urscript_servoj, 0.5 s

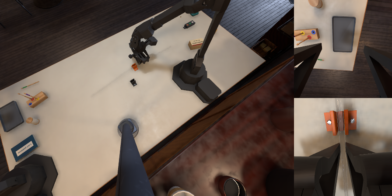R joints 40 6 125 1 49 129, 301 -268 821, -1 1 -100, 100 -1 -1, 6. L joints 0 -4 100 0 85 2, 394 471 998, -1 1 -100, -3 100 1, 66. Camera -114 -32 1442, 30 -21 -93, -57 -82 0
servoj([0.6896, 0.0967, 2.1877, 0.0193, 0.8597, 2.2531]) # right
rq_move(231) # right
servoj([0.0022, -0.0710, 1.7418, -0.0062, 1.4828, 0.0350]) # left
rq_move(0) # left

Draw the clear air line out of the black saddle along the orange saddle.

servoj([0.6888, 0.1156, 2.1963, 0.0204, 0.8311, 2.2510]) # right
rq_move(245) # right
